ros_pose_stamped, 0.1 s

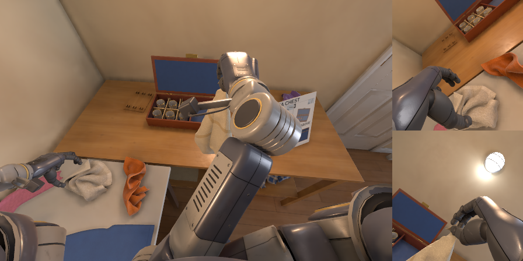R 447 -95 1307, 64 -3 -77, 77 -3 64, 0, tips 17 44 123, 24 58 125, 5 54 124, -10 43 56, -22 41 51. L 346 453 1002, 0 0 -100, -98 20 0, 72, tips 15 -3 124, 24 -90 126, 7 -91 125, -10 -40 66, -21 -39 59. Base. Head -4 53. Camera 105 -2 1552, 60 -4 -80, -6 -100 0
right_pose: {position: {x: 0.4468, y: -0.0948, z: 1.3069}, orientation: {x: 0.679, y: 0.650, z: 0.236, w: 0.247}}
right_gripper: {position: 0.0000}
right_thumb: {thumb_x: 0.0173, thumb_y: 0.0445, thumb_z: 0.1227}
right_index: {index_x: 0.0236, index_y: 0.0584, index_z: 0.1253}
right_middle: {middle_x: 0.0052, middle_y: 0.0539, middle_z: 0.1236}
right_ring: {ring_x: -0.0099, ring_y: 0.0432, ring_z: 0.0557}
right_little: {little_x: -0.0216, little_y: 0.0415, little_z: 0.0509}
left_pose: {position: {x: 0.3458, y: 0.4526, z: 1.0017}, orientation: {x: 0.632, y: -0.775, z: -0.001, w: 0.000}}
left_gripper: {position: 0.0725}
left_thumb: {thumb_x: 0.0148, thumb_y: -0.0030, thumb_z: 0.1244}
left_index: {index_x: 0.0241, index_y: -0.0900, index_z: 0.1255}
left_middle: {middle_x: 0.0065, middle_y: -0.0909, middle_z: 0.1250}
left_ring: {ring_x: -0.0098, ring_y: -0.0401, ring_z: 0.0658}
left_little: {little_x: -0.0215, little_y: -0.0388, little_z: 0.0594}
base: {forward: 0.0000, left: 0.0000, turn_left: 0.000}
head: {pan: -0.062, tilt: 0.931}

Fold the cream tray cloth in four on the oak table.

right_pose: {position: {x: 0.4469, y: -0.0950, z: 1.3068}, orientation: {x: 0.679, y: 0.650, z: 0.236, w: 0.248}}
right_thumb: {thumb_x: 0.0174, thumb_y: 0.0591, thumb_z: 0.1165}
right_index: {index_x: 0.0217, index_y: 0.0479, index_z: 0.1214}
right_middle: {middle_x: 0.0052, middle_y: 0.0476, middle_z: 0.1203}
right_ring: {ring_x: -0.0100, ring_y: 0.0434, ring_z: 0.0554}
right_little: {little_x: -0.0212, little_y: 0.0415, little_z: 0.0509}
left_pose: {position: {x: 0.3459, y: 0.4525, z: 1.0018}, orientation: {x: 0.632, y: -0.775, z: -0.001, w: 0.000}}
left_gripper: {position: 0.0724}
left_thumb: {thumb_x: 0.0148, thumb_y: -0.0031, thumb_z: 0.1244}
left_index: {index_x: 0.0241, index_y: -0.0894, index_z: 0.1255}
left_middle: {middle_x: 0.0065, middle_y: -0.0907, middle_z: 0.1250}
left_ring: {ring_x: -0.0098, ring_y: -0.0401, ring_z: 0.0659}
left_little: {little_x: -0.0213, little_y: -0.0388, little_z: 0.0595}
head: {pan: -0.027, tilt: 0.932}
